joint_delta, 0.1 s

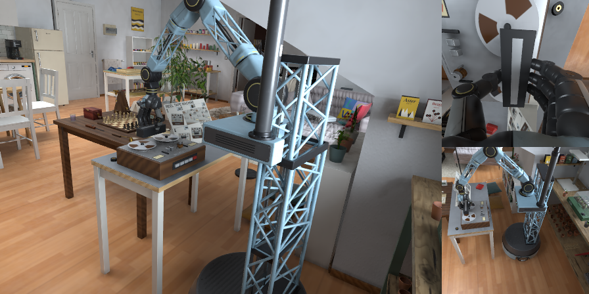R joints -1 42 2 102 -2 37 -3, 726 27 193, -1 0 -100, 99 12 -1, 48, tips 0 -37 175, 30 35 178, 0 35 178, -30 35 178. Torso joints 592. Base. Camera -507 1002 630, 57 -75 -33, -78 -63 8

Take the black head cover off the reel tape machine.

R499530499474499491501485t500524493i500486497m500486497r500486497 B500500500
